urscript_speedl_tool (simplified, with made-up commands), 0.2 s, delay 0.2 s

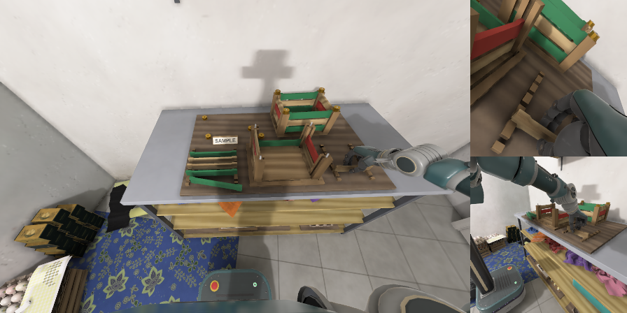R 443 514 359, 0 100 5, -3 -5 100, 15, tips 15 32 124, 24 62 125, 6 62 125, -10 41 66, -22 39 60. Base. Camera 1358, -2 77 63, 100 2 0

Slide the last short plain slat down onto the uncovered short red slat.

speedl(in_tool([-0.003, -0.003, 0.002, 0.00, 0.00, 0.00]), a=5)
rq_move(215)
set_thumb([0.000, 0.000, 0.000])
set_index([0.000, 0.000, 0.000])
set_middle([0.000, 0.000, 0.000])
set_ring([0.000, 0.000, 0.000])
set_little([0.000, 0.000, 0.000])
set_base([0.000, 0.000, 0.00])
